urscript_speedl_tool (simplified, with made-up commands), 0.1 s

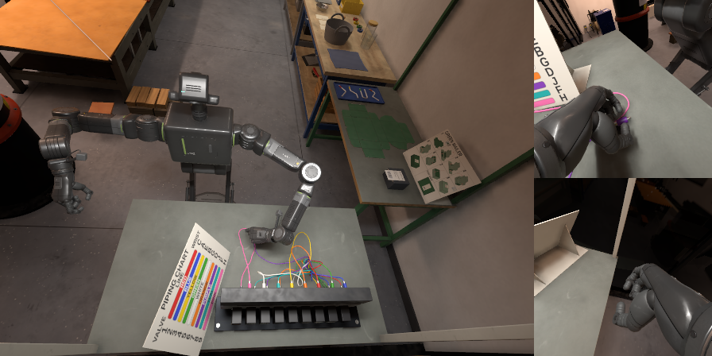R -538 894 430, 36 93 -6, -15 0 -99, 15, tips 17 26 106, 17 68 108, 7 43 74, -10 40 66, -22 39 60. L 123 1181 482, 0 93 36, 100 0 0, 12, tips 17 -27 106, 18 -66 108, 6 -43 74, -10 -41 66, -21 -39 60. Base. Camera 2057, 12 81 57, 99 -15 0

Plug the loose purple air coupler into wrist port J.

right: speedl(in_tool([0.001, -0.004, -0.001, 0.00, 0.00, 0.00]), a=5)
right: rq_move(216)
right: set_thumb([0.000, 0.000, 0.000])
right: set_index([0.000, 0.000, 0.000])
right: set_middle([0.000, 0.000, 0.000])
right: set_ring([0.000, 0.000, 0.000])
right: set_little([0.000, 0.000, 0.000])
left: speedl(in_tool([0.019, 0.001, 0.076, 0.00, 0.00, 0.00]), a=5)
left: rq_move(223)
left: set_thumb([0.000, 0.000, 0.000])
left: set_index([0.000, 0.000, 0.000])
left: set_middle([0.000, 0.000, 0.000])
left: set_ring([0.000, 0.000, 0.000])
left: set_little([0.000, 0.000, 0.000])
set_base([0.000, 0.000, 0.00])
